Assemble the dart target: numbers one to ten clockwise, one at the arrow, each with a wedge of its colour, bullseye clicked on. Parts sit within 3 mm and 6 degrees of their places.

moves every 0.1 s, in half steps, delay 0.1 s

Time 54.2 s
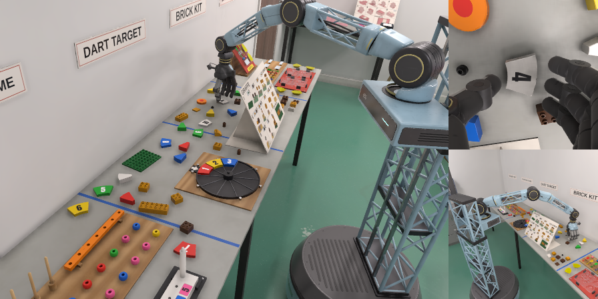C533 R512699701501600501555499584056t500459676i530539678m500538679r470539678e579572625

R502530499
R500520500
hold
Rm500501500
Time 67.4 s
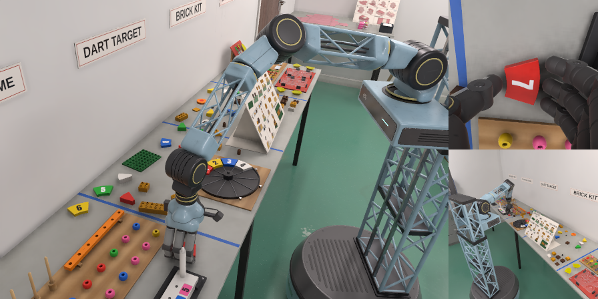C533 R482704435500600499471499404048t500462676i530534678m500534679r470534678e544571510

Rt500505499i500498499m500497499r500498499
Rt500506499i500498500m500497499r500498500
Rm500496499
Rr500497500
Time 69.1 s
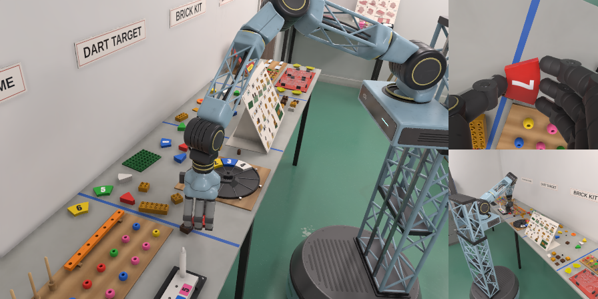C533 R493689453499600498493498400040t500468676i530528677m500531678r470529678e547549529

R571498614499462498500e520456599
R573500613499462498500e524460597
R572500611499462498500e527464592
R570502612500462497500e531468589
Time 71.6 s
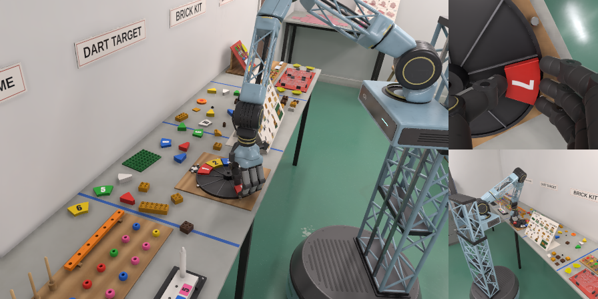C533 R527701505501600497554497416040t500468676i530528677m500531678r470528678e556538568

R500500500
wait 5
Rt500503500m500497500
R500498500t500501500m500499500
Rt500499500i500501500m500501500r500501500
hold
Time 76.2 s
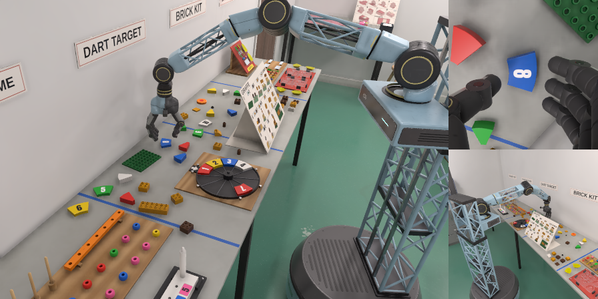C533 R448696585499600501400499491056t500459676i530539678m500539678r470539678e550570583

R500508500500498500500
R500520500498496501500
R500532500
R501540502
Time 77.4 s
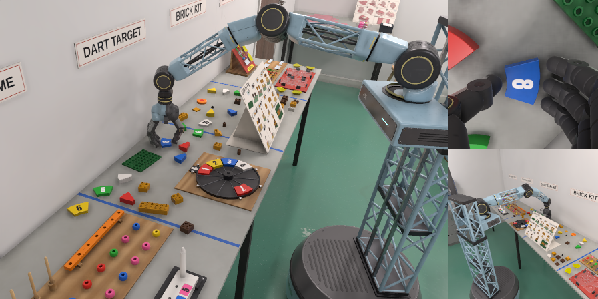C533 R448704586499600500401499489050t500461676i530535678m500534678r470535678e549577583

Rt500506500i500496500m500495500r500495500
Rt500501500i500495500m500499500r500495500
Rt500503499i500501500m500497499r500500499
Rt500506499i500499500m500496499r500499500
Rt500506498
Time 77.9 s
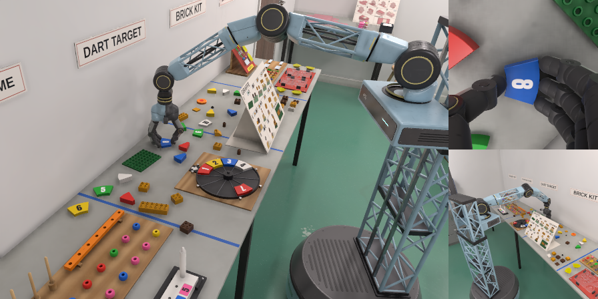C533 R448704586499600500401499489041t500466676i530528678m500531678r470527678e549577583

Rt500507498r500499500
Rm500496499
Ri500499500
Rt500505499
R500502500m500495499
R500494500
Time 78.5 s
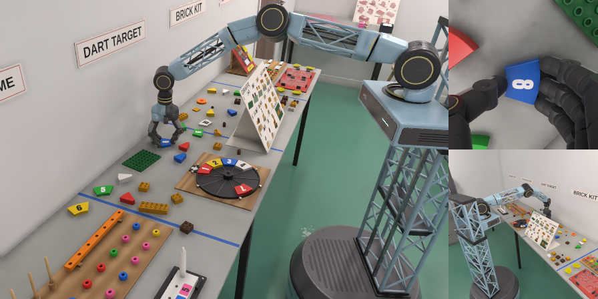C533 R448704586499600500401499489040t500468676i530528678m500531678r470527678e549576583

R500480500
R503458498500498500500
R508442491500496500500
R524438468500484500500e519430509
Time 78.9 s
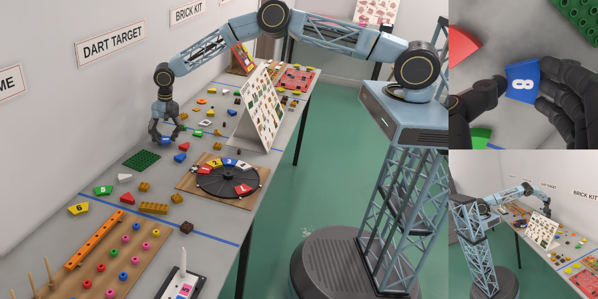C533 R449699585498600500401498488040t500468676i530528678m500531678r470527678e550573583

R546448441500472500500
R564464418500462500500
R573478410498456501500
R578490403498452501500
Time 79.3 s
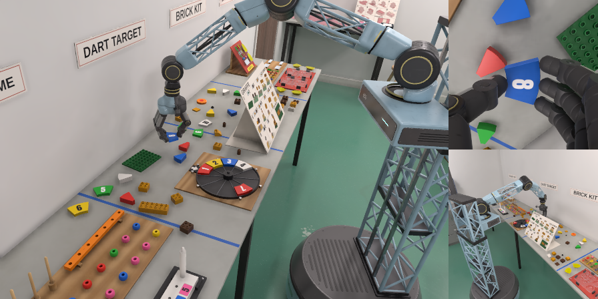C533 R458689573497600500405498468040t500468676i530528678m500531678r470527678e554557584

R580496402500452500500
R580498399500452500500e515452487
R580500399498452501500
R580500402497452500500
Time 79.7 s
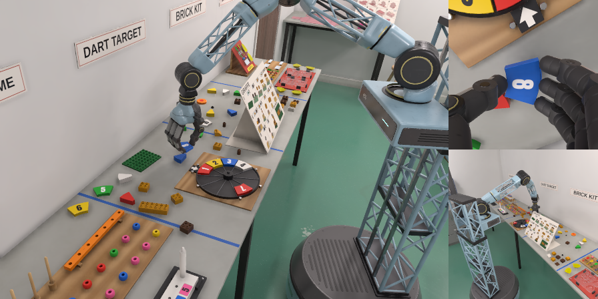C533 R474689552496600499421497438040t500468676i530528678m500531678r470527678e558543581

R580498402497452500500
R579500398497452500500
R580500399498452501500
R580500402500452500500e500478470
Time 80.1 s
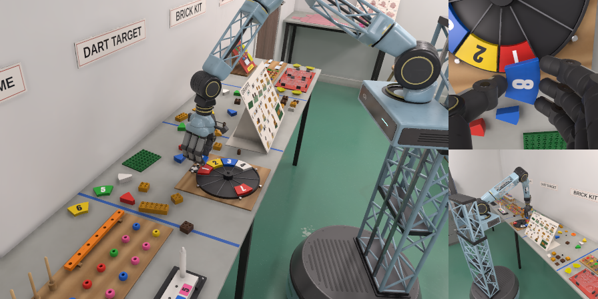C533 R490689532496600497447495415040t500468676i530528678m500531678r470527678e560536576

R578502400499452498500e499484471
R578506403497452500500e495490466
R574512408497454500500e493494460
R562524422497462500500e486508463
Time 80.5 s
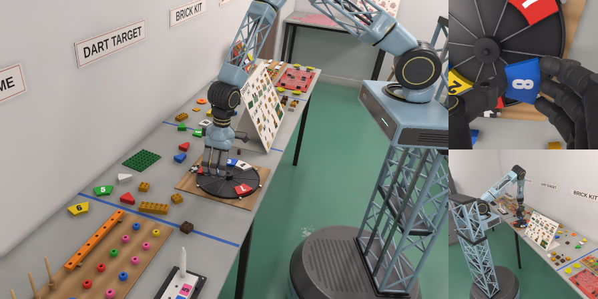C533 R506690512497600495478494403040t500468676i530528678m500531678r470527678e559531568

R545538443499472498500e481520467
R523538471e482522479
R509528489500496500500e487518489
Re494510499
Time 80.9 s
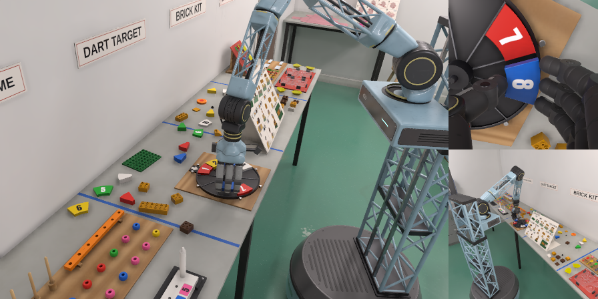C533 R513696502498600494494494400040t500468676i530528678m500531678r470527678e556534561

R500504503
R498500501
hold
Ri500498499r500498499
R500500500499500498500
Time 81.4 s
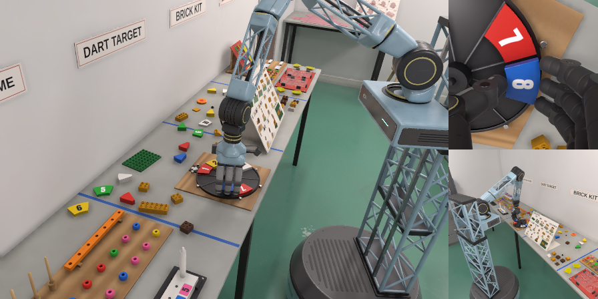C533 R514697502498600494494494400040t500468676i530528678m500531678r470527678e555535561

R499504498
R499508498499500496500
R499510498
R500512500
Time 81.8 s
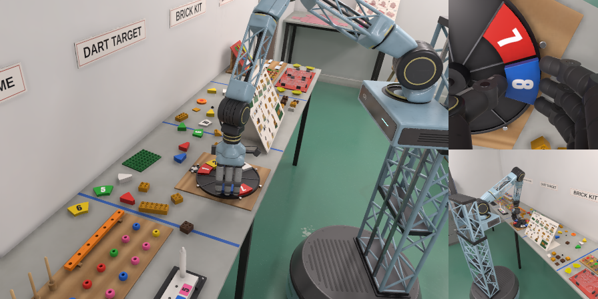C533 R513698502500600494494494400040t500468676i530528678m500531678r470527677e555537562

R501512502
R502510499
hold
R500502500
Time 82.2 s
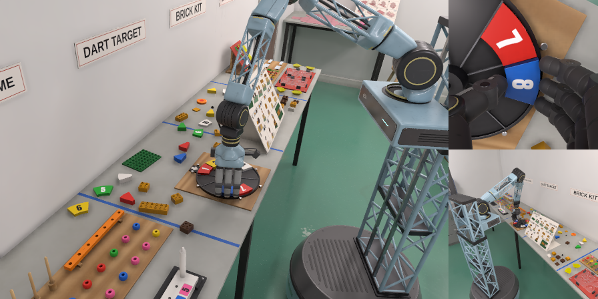C533 R513700502500600494494494400040t500468676i530528678m500531678r470527677e554539562

hold
hold
hold
Rt500503500i500499500m500497500r500499500
Rt500501500m500499500
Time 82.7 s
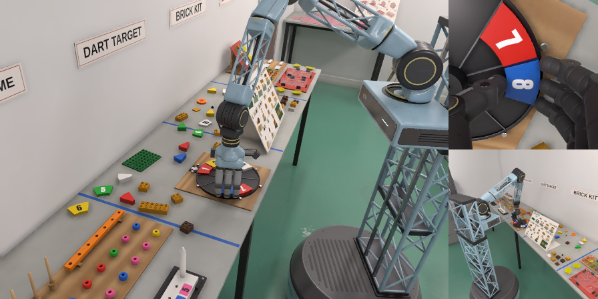C533 R513701502500600494494494400040t500468676i530528678m500531678r470527677e554539562

Rt500499500i500501500m500501500r500501500
hold
Rt500499500i500502500m500501500r500502500
Rt500499500m500501500
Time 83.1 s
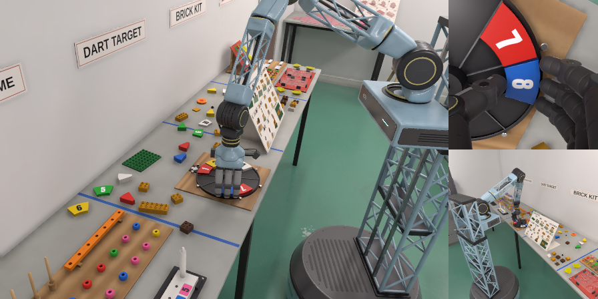C533 R513701502500600494494494400042t500466676i530528678m500532679r470528678e554539562

Rt500496500i500504500m500504500r500504500
hold
hold
Rm500501500
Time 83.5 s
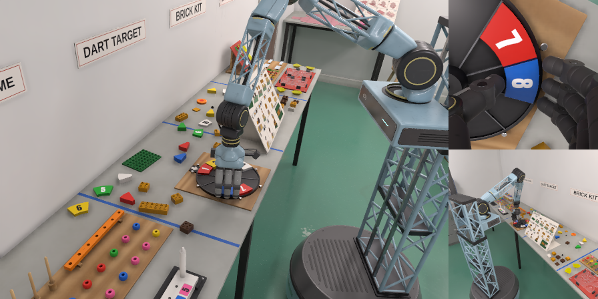C533 R513701502500600494494494400049t500463676i530532678m500535679r470532678e554539562

R500496500i500501500m500501500r500501500
R500486500t500496500i500506500m500504500r500506500
R500474503r500507500
R498458514500494500500i500505500
R492450533500486500500
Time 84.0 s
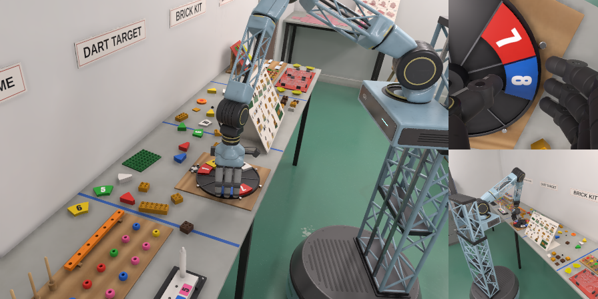C533 R513698502500600494494494400055t500460676i530537678m500538679r470536678e555537562

R480454567500474500500
R472468597500462500500
R466484616503454500500
R466492619503452500500e527530602
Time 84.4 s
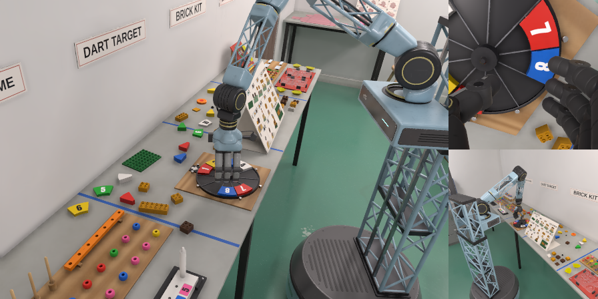C533 R510689514501600494511494401057t500459676i530539678m500539679r470539678e560534575

R464498620503452500500e528536599
R464500623501452502500
R464500623501450502500
R465500622501450502500
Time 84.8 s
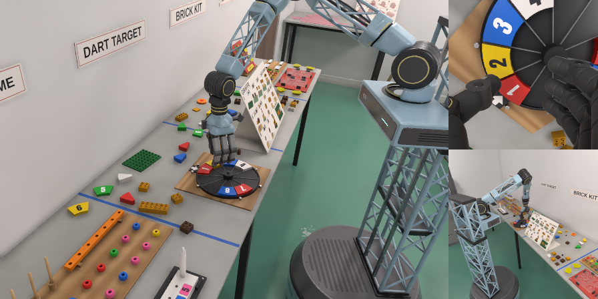C533 R503688539502600496544496410057t500459676i530539678m500539679r470539678e566540594

R464500623501450502500e533536572
R465500625501450502500e534540570
R465500622502450503500e532540564
R465500622502450503500e529538556
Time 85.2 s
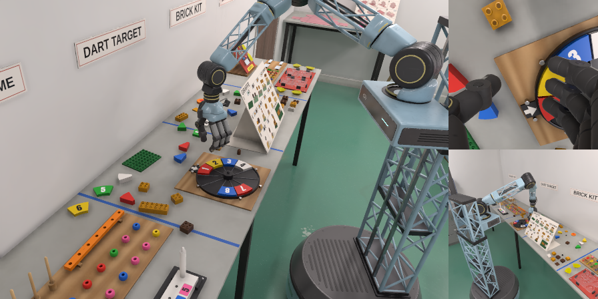C533 R496688564503600497572496431057t500459676i530539678m500539679r470539678e573547610

R463500622502450503500e528540552
R464502623501450502500
R464504620501452502500
R468510615502454503500
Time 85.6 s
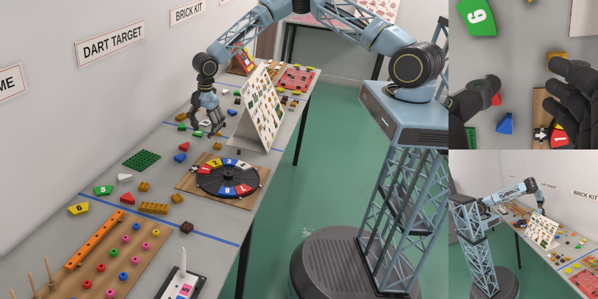C533 R489688589502600499592497460057t500459676i530539678m500539679r470539678e579556621

R472522597501460504500e511550529
R479530573500470503500e507552522
R490532540501484502500e501538512
R497528512
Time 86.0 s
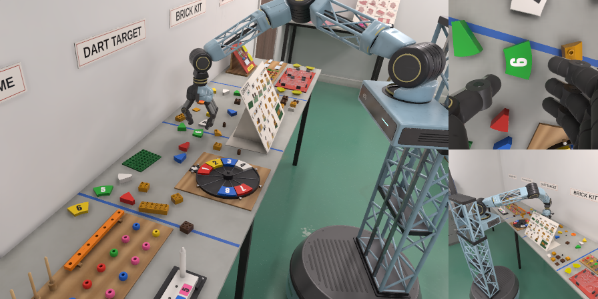C533 R484692609502600499599498487057t500459676i530539678m500539679r470539678e582566627

hold
hold
R499500498
hold
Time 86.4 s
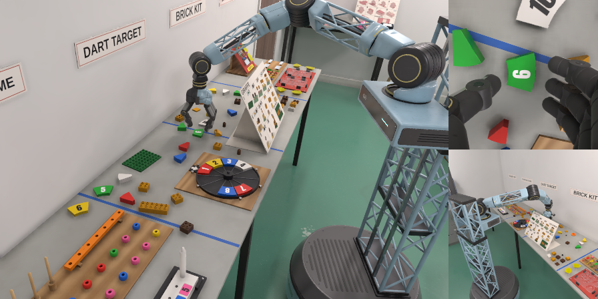C533 R483696611501600500599499490057t500459676i530539678m500539679r470539678e581569627

hold
hold
R500510500500498500500
R500522500500496500500
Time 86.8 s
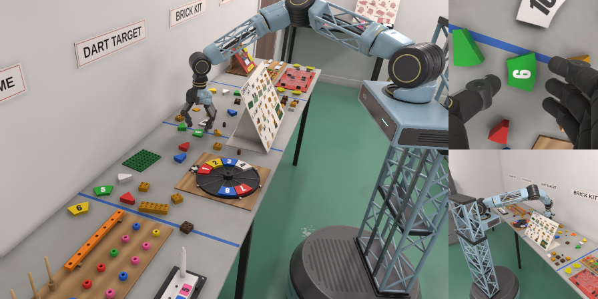C533 R483696610501600500599499490057t500459676i530539678m500539679r470539678e581569627

R500534500500496500500
R500538500
R500532500
R500522500
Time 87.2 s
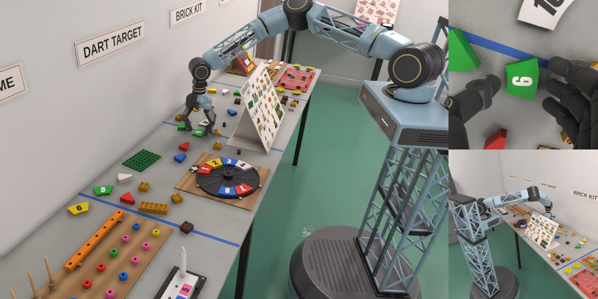C533 R483703610501600500600499492057t500459676i530539678m500539679r470539678e580573627

hold
R502504499
Rm500500499
Rt500504500i500497500m500495499r500497500
Rt500507500i500493500m500492500r500494500
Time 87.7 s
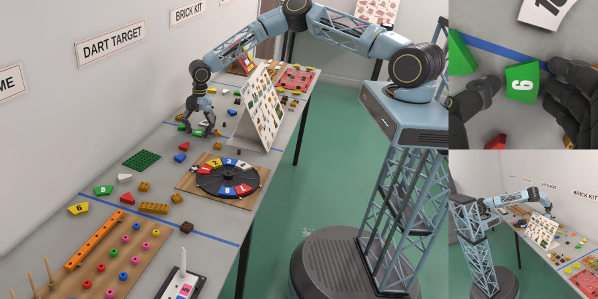C533 R483704611501600500600499492057t500459676i530539678m500539678r470539678e579574626

Rt500511500i500490500m500489500r500490500
Rt500512500i500489500m500490500r500489500
Rt500503499i500499500m500499500r500499500
Rt500505499i500499500m500499500r500499500
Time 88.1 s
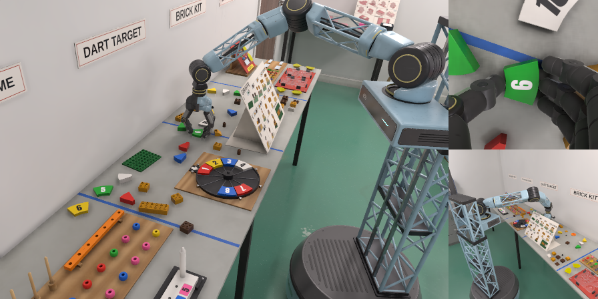C533 R483704611500600500600500492041t500466676i530530678m500530678r470530678e579574627

Ri500501500m500498499r500501500
Rt500506499i500498500m500496499r500498500
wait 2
R502490499
R502476499
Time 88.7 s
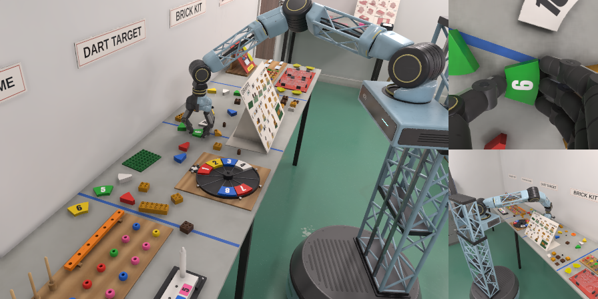C533 R483704611500600500600500492040t500467676i530528678m500530678r470528678e579574627

R501454494499502498500t500505499i500499500m500495499r500499500e510474503
R504440485499508498500e511464502
R508438457499526498500e502448489
R513448423499546498500e492440476
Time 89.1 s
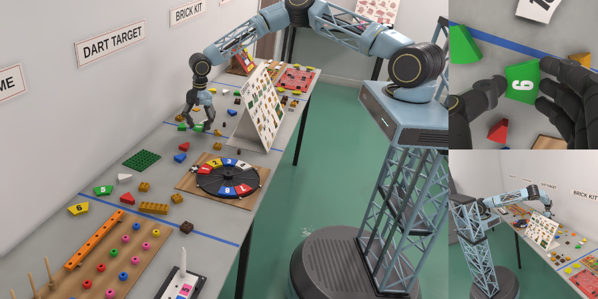C533 R483695609501600500599499488040t500468676i530528678m500531678r470528678e581569627

R516466397499560498500e485442466
R520482391500566497500
R522494387499568498500e463436433
R519496384499568498500e452418404
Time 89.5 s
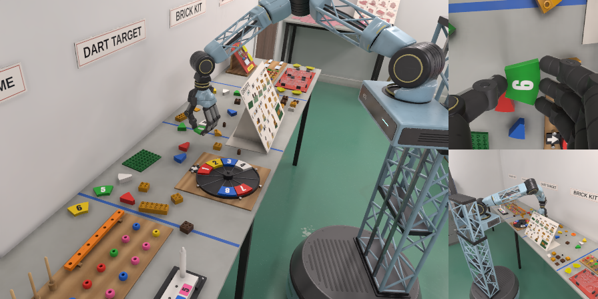C533 R487689589501600499586498448040t500468676i530528678m500531678r470528678e578557620

R519498384499568498500e453420395
R519498384499570498500
R522500385497570500500
R523498382497572500500
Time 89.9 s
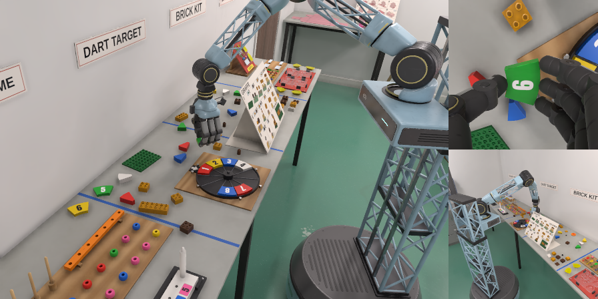C533 R490689565500600498551498414040t500468676i530528678m500531678r470528678e569542601

R523498379499572498500
R522500377499574498500
R521500380497574500500
R523500379497572500500
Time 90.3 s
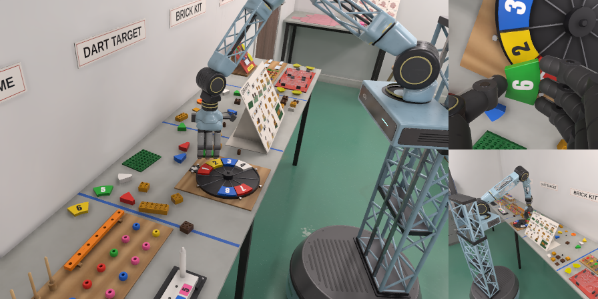C533 R495689540499600497502497400040t500468676i530528678m500531678r470528678e563533581

R521502383498570501500e482474387
R522508385500568500500
R519516397500562500500
R516530417500550500500
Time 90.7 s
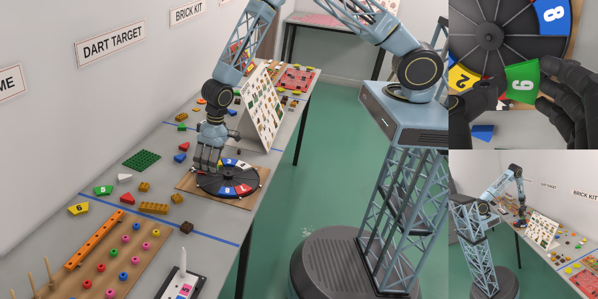C533 R499690517496600497455496411040t500468676i530528678m500531678r470528678e559527558

R510536443500534500500
R505534474498518501500
R502522493
hold
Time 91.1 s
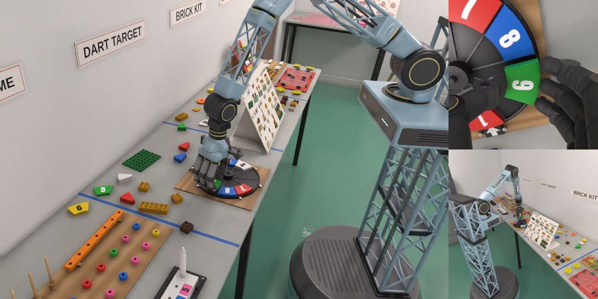C533 R500696507495600498437495422040t500468676i530528678m500531678r470528678e556529542

hold
hold
hold
hold
R498502501499498498500
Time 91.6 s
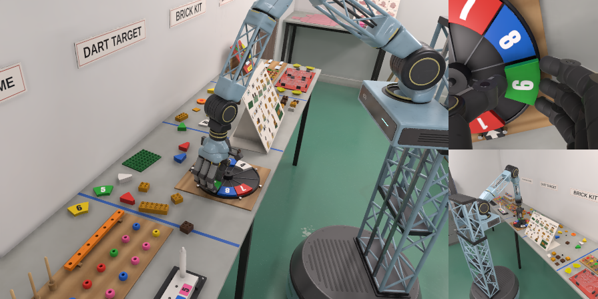C533 R500697507495600497437495422040t500468676i530528678m500531678r470528678e556530541

R497506502
R498510504499498498500
R498512501499500498500
R500512500
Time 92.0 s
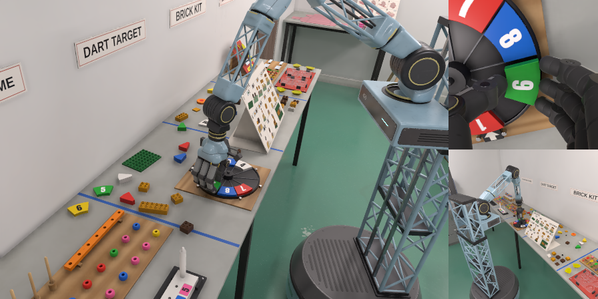C533 R500698507496600496438495421040t500468676i530528678m500531678r470528678e555531543

R500512500
R500508500
R500504500
hold
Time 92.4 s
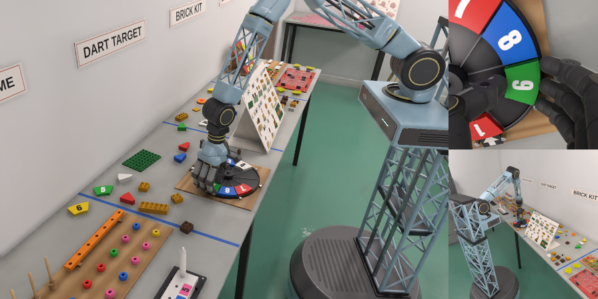C533 R500700507497600496438495422040t500468676i530528678m500531678r470528678e554533543

hold
Rt500504499i500498499
Rt500502500i500499500m500498500
Rt500499500i500501500m500501500r500501500
hold
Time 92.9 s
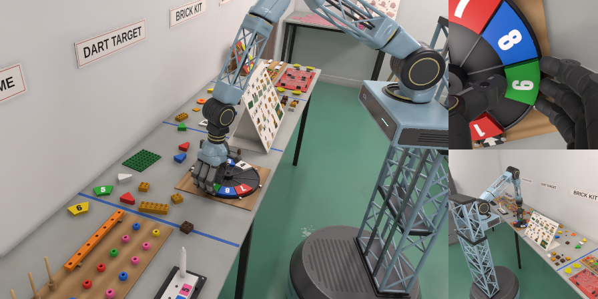C533 R500701507497600496438495422041t500467676i530528678m500531678r470528678e554533543

Rt500499500i500502500m500501500
Rt500499500m500501500r500502500
Rt500498500i500503500m500502500r500503500
Rt500496500i500503500m500503500r500504500
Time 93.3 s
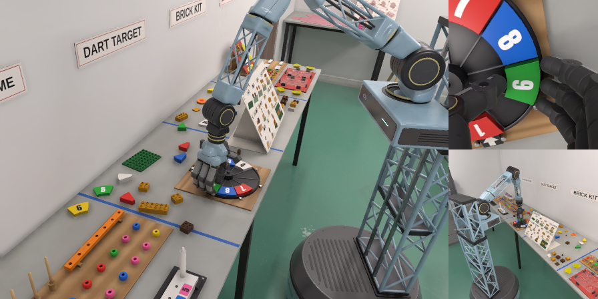C533 R500701507497600496438495422043t500466676i530530678m500532678r470530678e554533543

Rt500497500i500505500m500502500r500504500
Rr500503500
Rt500501500i500502500
R500492500t500497500i500504500m500503500r500504500
